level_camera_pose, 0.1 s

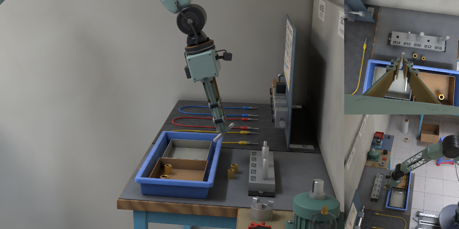R 159 476 1716, 29 96 0, -15 4 -99, 11. Camera 609, 0 25 97, 100 -1 0
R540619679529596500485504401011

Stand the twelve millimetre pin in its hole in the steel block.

R545620671544590495484502401000
